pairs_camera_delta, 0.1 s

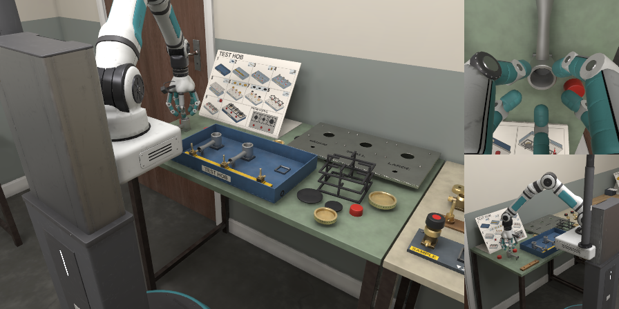R -192 -173 1504, 3 88 47, -2 -47 88, 47, tips 0 -31 147, 30 -10 147, 18 26 146, -19 25 147, -31 -10 147. Base. Camera 632, -3 -88 -47

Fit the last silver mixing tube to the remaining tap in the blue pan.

position x=+0 y=+3 z=+1 rotation rx=+0.0 ry=+0.3 rz=+0.5 grip=+1 thumb thumb_x=+0 thumb_y=-1 thumb_z=+0 index index_x=+0 index_y=+0 index_z=+0 middle middle_x=+0 middle_y=+0 middle_z=+0 ring ring_x=+0 ring_y=+0 ring_z=+0 little little_x=-1 little_y=+0 little_z=+0 | base forward=+0 left=+0 turn_left=+0.0
